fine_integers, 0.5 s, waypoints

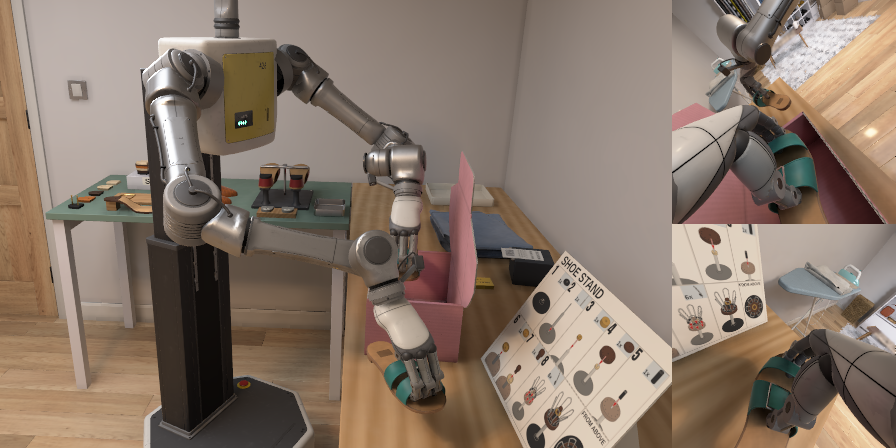R 754 -392 115, 6 18 -98, 77 -63 -7, 61, tips 11 5 134, 25 86 135, 6 77 134, -11 84 132. L 589 -85 191, 1 7 -100, -36 93 6, 61, tips 11 -5 133, 26 -86 135, 7 -77 135, -10 -88 131. Base. Camera 1014 -1222 693, -43 84 -33, 88 47 2
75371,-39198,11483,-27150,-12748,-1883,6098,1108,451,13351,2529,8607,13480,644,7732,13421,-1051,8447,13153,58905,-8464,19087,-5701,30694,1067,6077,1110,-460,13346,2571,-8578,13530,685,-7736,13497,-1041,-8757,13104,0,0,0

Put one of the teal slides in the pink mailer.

75377,-39215,11524,-27127,-12734,-1865,4583,-91,2158,13251,2438,7571,13359,710,7659,13442,-1077,8062,13116,58696,-8802,12905,-5725,30683,1096,4571,-95,-2351,13183,2525,-7591,13441,648,-7571,13453,-1079,-8290,13100,-4,2,-4
